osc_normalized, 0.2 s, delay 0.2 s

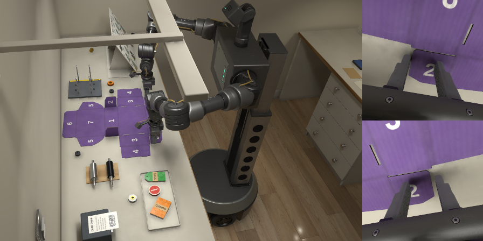R 492 -166 24, 0 10 -100, 3 -99 -10, 40. L 481 180 24, 0 -10 -100, 4 -99 10, 40. Base. Camera 611 1418 1341, -15 -71 -69, -99 14 7

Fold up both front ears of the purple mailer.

[-0.002, 0.026, 0.001, 0.000, 0.000, 0.000, 0.27, -0.003, -0.028, 0.001, 0.000, 0.000, 0.000, 0.28, 0.000, 0.000, 0.000]
